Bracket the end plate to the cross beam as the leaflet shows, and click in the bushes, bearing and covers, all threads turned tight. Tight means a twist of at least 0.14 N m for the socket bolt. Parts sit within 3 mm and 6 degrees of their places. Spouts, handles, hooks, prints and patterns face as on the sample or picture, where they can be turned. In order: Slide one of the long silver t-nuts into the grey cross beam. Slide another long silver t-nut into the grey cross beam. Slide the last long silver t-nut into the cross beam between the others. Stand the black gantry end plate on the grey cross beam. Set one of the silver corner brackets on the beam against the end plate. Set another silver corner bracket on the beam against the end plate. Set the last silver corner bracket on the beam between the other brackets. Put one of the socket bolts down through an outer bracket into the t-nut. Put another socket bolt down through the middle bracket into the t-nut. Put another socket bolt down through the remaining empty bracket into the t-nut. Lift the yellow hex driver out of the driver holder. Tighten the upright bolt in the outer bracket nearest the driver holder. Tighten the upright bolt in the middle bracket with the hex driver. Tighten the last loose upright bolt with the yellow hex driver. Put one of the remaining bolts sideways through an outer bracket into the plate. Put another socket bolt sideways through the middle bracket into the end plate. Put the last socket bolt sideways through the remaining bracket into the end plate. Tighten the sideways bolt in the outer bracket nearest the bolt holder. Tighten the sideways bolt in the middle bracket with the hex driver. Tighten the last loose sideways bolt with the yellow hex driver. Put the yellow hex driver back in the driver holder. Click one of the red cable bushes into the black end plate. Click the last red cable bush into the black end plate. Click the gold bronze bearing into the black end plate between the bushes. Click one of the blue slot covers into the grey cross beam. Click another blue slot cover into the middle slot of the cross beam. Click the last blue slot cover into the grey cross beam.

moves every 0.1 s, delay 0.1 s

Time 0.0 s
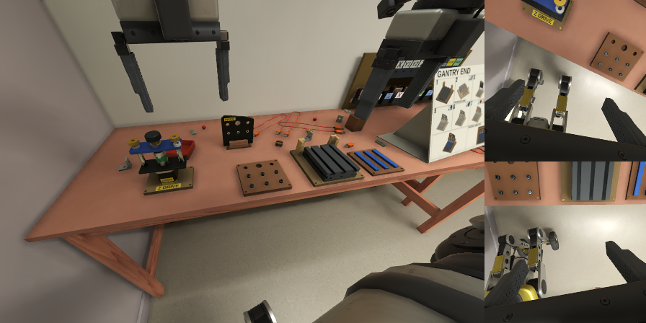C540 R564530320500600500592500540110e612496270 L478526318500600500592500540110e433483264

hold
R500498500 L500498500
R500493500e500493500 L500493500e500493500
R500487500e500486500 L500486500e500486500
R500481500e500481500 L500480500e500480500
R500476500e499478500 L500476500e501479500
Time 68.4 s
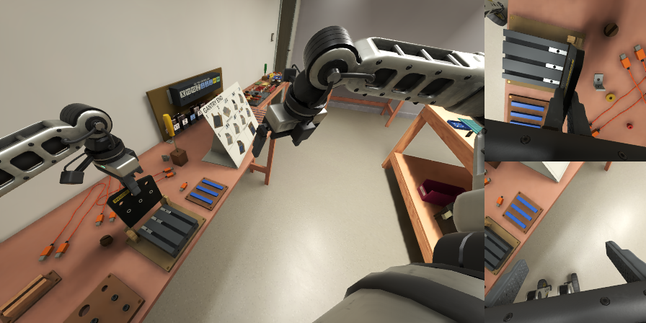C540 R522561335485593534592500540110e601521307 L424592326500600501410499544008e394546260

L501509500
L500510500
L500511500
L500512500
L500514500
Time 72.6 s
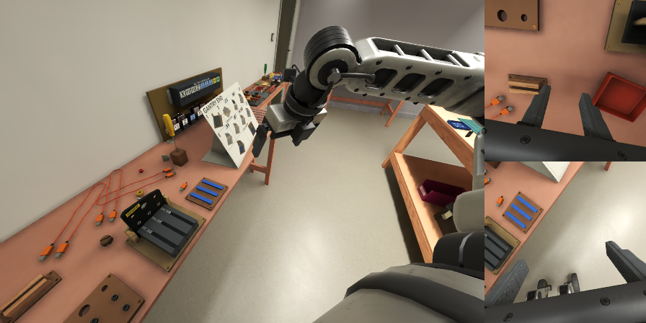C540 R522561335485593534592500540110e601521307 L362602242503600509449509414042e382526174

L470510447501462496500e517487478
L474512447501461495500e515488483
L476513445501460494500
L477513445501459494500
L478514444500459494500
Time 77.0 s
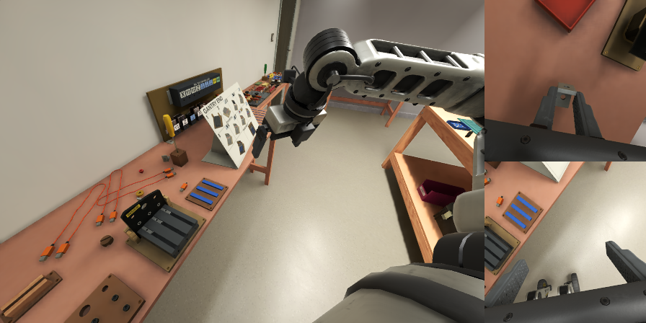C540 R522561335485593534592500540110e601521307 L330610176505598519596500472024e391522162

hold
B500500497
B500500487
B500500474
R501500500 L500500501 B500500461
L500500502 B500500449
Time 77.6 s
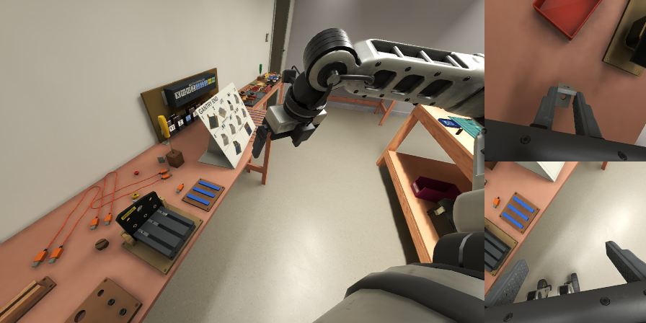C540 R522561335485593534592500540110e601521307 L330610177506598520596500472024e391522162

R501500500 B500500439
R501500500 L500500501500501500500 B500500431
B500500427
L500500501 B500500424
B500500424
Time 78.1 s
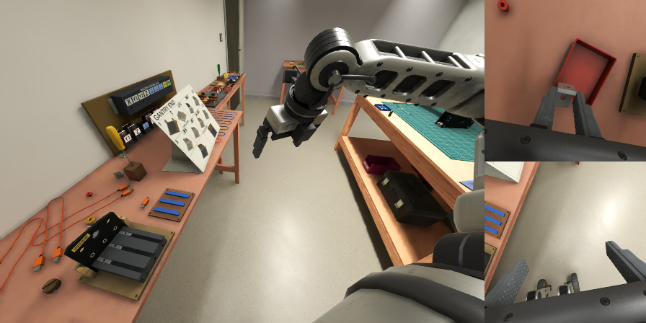C540 R522561335485593534592500540110e601521306 L330610177506598520596500471024e391522163

B500500427
B500500433
B500500441
L500500499 B500500451
B500500463
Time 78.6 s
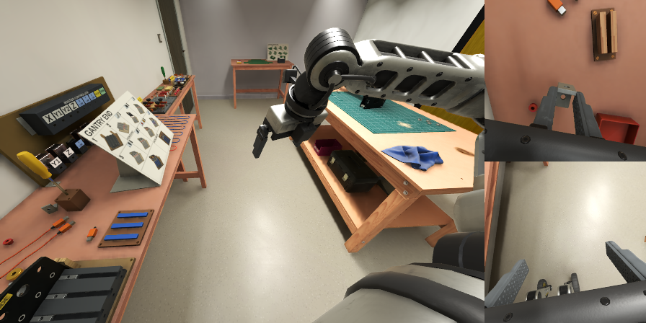C540 R522561335485593534592500540110e601521306 L330610177506598519596500471024e391522163

L500500499 B500500476
R499500500 L500500499 B500500490
L500500498500499500500
R499500500
hold
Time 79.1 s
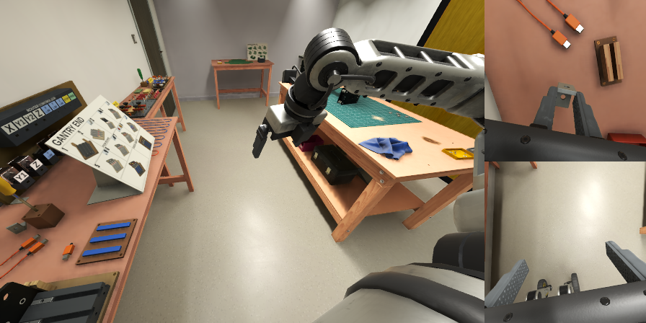C540 R522561335485593534592500540110e601521306 L330610177506598519596500472024e391522162

hold
L501499503500504501500
L503498507500510502500
L505495513499520505500
L507493519499528507500
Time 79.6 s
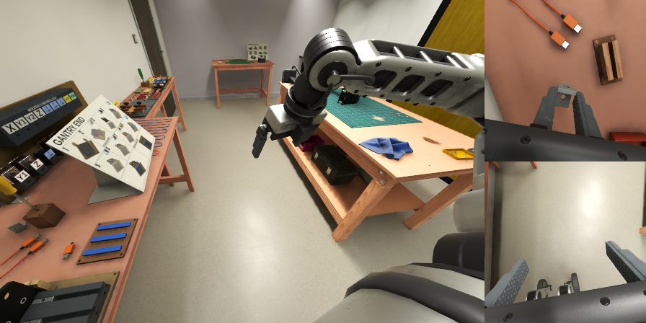C540 R522561335485593534592500540110e601521307 L331610178506598519594501466024e391522162

L509491524499536508500
L510491527500540509500e507494494
L511490529499542509500e508496493
L511490529499543509500
L510490529498543509500
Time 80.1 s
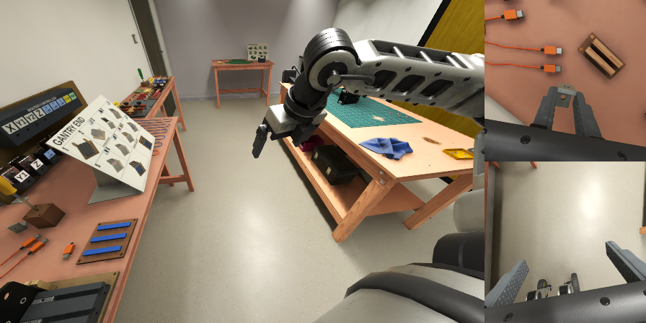C540 R522561335485593534592500540110e601521307 L336605190502599515552512415024e395518159

L510490529498542508500
L511490529497542508500
L513490529497543508500e500500500
L517490530497543507500e500501500
L522490532496543507500e500501500
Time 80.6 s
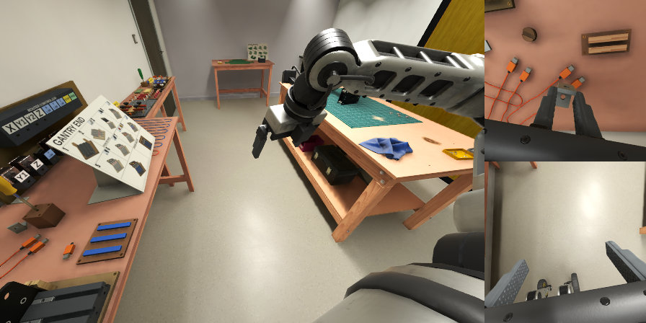C540 R522561335485593534592500540110e601521306 L342600206496599511473509404024e396516159

L530490535495543506500e499499501
L536489537495543506500e497499503
L540489538495542505500e494501506
L542489538494542505500e490504510
L542489538493543505500e485508515
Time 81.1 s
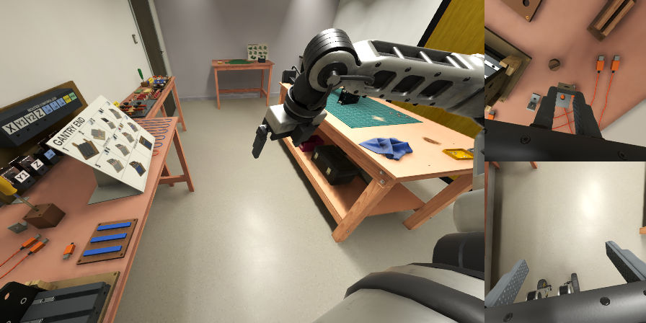C540 R522561335485593534592500540110e601521307 L359594225491599507412496453024e394516160

L541489538493543504500e481512518
L540491537493542503500e477518525
L537494535493542503500e475524531
L530501529492542503500
L522510522492542503500
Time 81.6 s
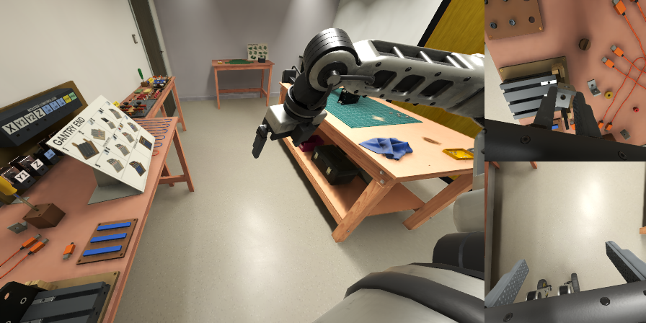C540 R522561335485593534592500540110e601521307 L381589244487599503406487531024e384524172

L515519515491543503500
L509525510491542502500
L505528507491540502500
L503528506492536502500
L500527504493527501500
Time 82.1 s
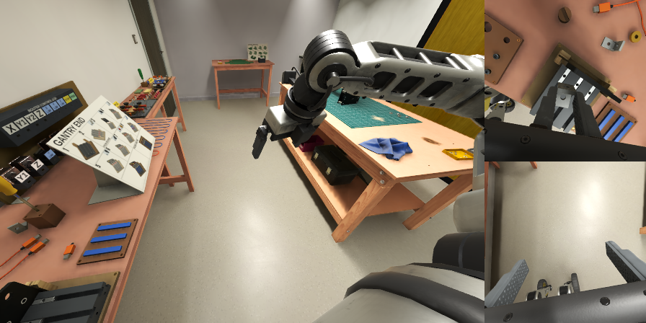C540 R522562335485593534592500540110e601521306 L388600252482598498456493590024e377534185

L495526502496518501500
L492524500498510501500
L491520499
L493514499
L496508499
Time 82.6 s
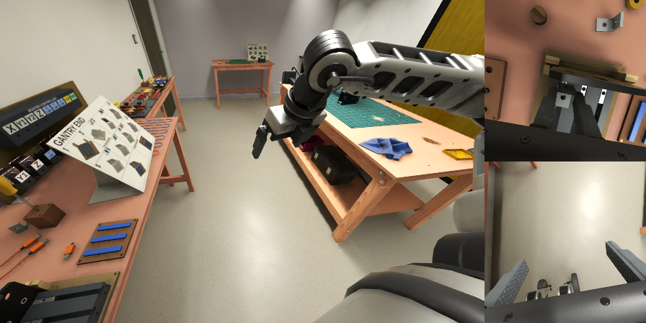C540 R522562335485593534592500540110e601521306 L386613253479598497486500599024e376539189

hold
hold
L499500500
hold
hold
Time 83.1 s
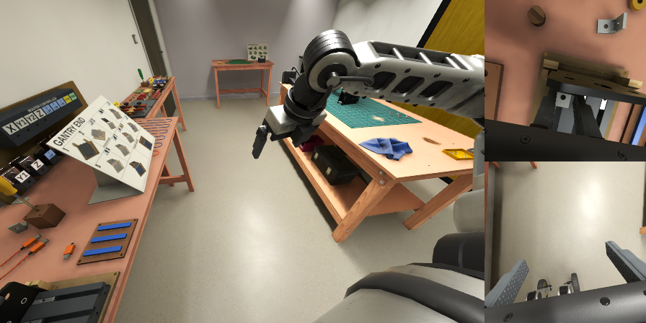C540 R522562335485593534592500540110e601521306 L385615253479598497485500599024e376539189

L500501500
L499502499
L497504499
L496505499500501500500
L497504499
L497503499
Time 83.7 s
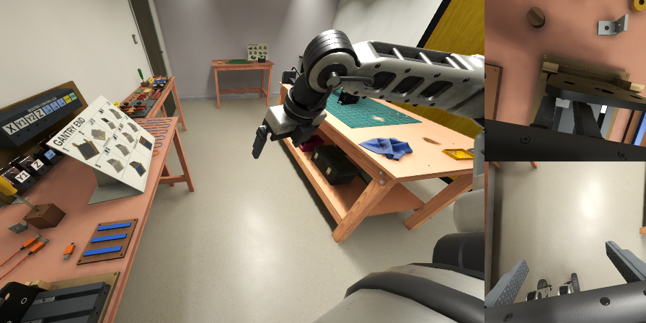C540 R522562335485593534592500540110e601521306 L383617253480598497486500599024e376539189

hold
L498500500
hold
L499500500500500500510
L499500500500500500503
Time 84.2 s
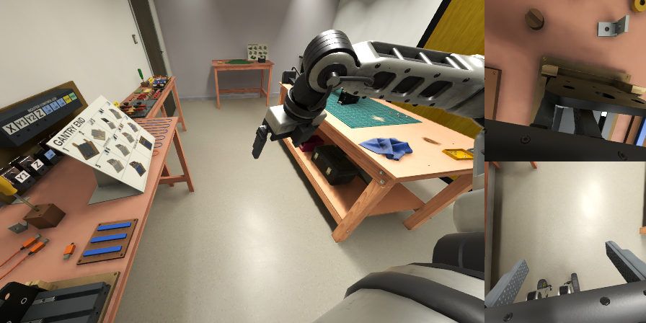C540 R522562335485593534592500540110e601521306 L383618252480598497486500599024e376539188

L500500500
L501499500
L501497500
L502492500
L504488500
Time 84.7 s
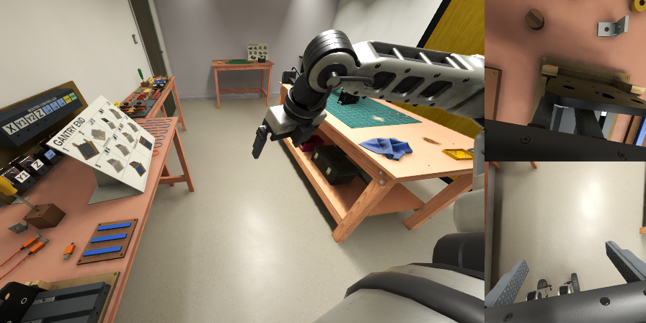C540 R522562335485593534592500540110e601521306 L383617252480598497486500599027e376539188

L506486501
L507485502
L506487501
L504491500
L502495501
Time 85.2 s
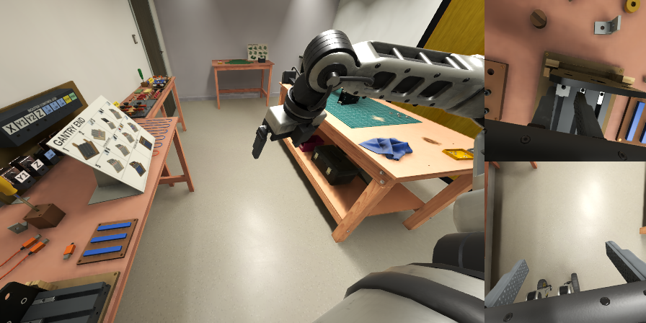C540 R522562335485593534592500540110e601521306 L385610253480598497486500599027e376537187

hold
hold
hold
L502496503500504500500
L505490507500508500500
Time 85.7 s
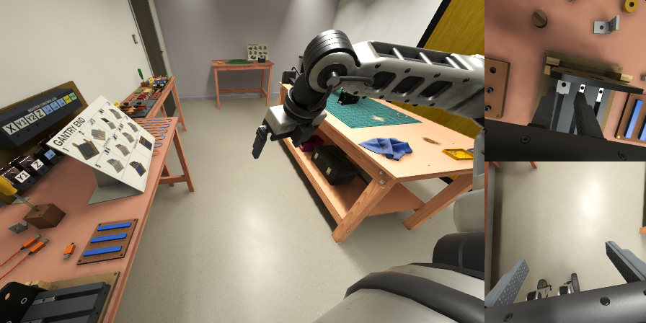C540 R522562335485593534592500540110e601521306 L386609253480598497487500599027e376537188

L509479514501516500500
L513470520502523500500
L516462526503529501500
L518457529503533502500
L519455530503535503500
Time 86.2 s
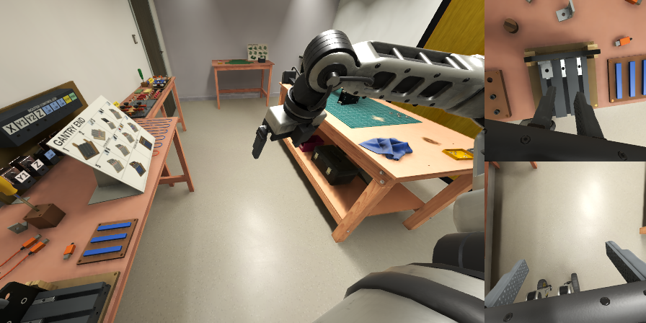C540 R522562335485593534592500540110e601521307 L392594263480598509526497596027e375538191

L520455530503535504500
L520456530503535505500
L519456530503534506500
L517460528504530506500
L515466523504526506500
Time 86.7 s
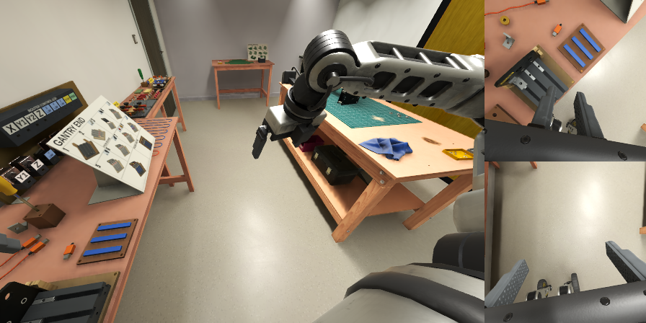C540 R522562335485593534592500540110e601521306 L403569279483595527579497561027e373540206

L511475516502519505500
L507485510501511503500
L503493505501505501500
hold
L499500500
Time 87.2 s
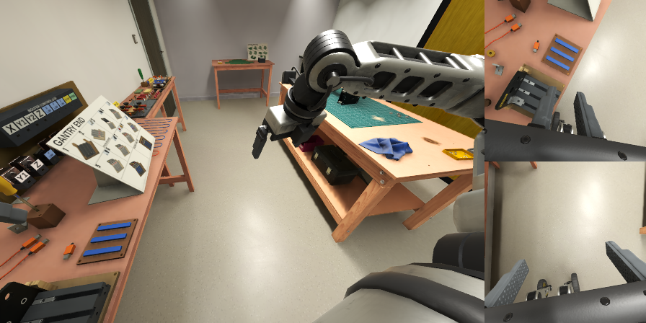C540 R522562335485593534592500540110e601521306 L407560285485593534592500540027e373539216

hold
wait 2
B502500500
B510500499
B520500497
B531500494
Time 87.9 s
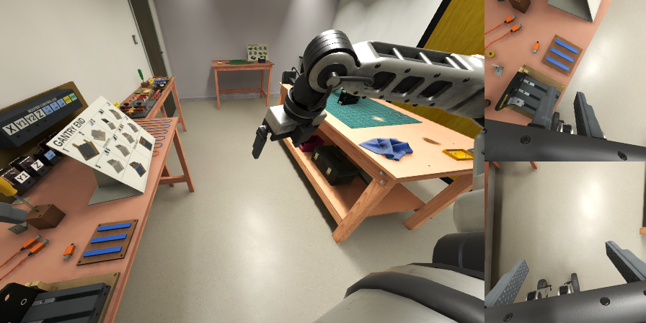C540 R522561335485593534592500540110e601521307 L407560285485593534592500540027e373539217

B541500492
B550500491
B557499491
B562499490
B565499489
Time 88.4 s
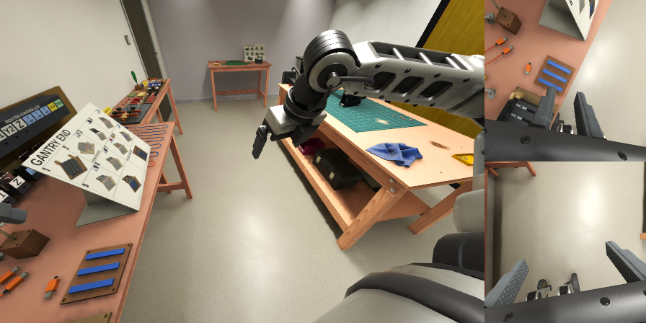C540 R522562335485593534592500540110e601521307 L407560285485593534592500540027e373539216

B567499488
B568499488
B567500489
B563500489
B557499490
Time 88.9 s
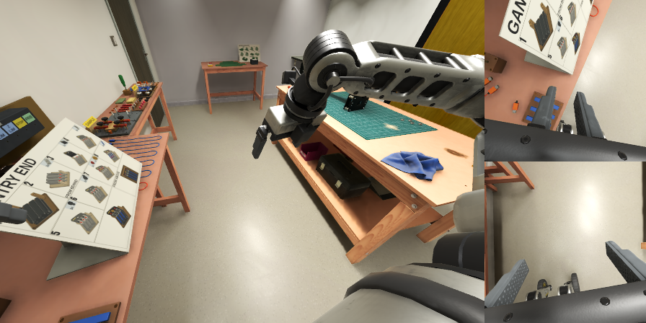C540 R522562335485593534592500540110e601521306 L407560285485593534592500540027e373539216

B551499491
B543500493
B534500494
B524500496
B513500497
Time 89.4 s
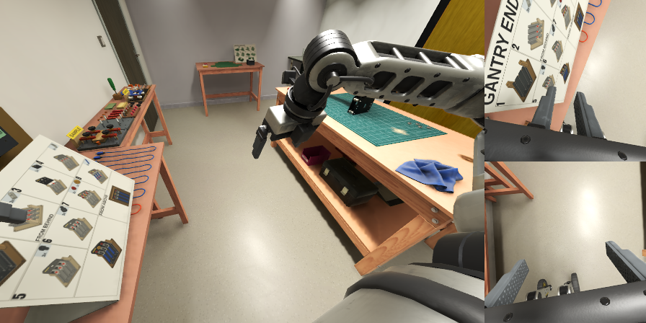C540 R522562335485593534592500540110e601521306 L407560285485593534592500540027e374539216

hold
hold
hold
hold
hold
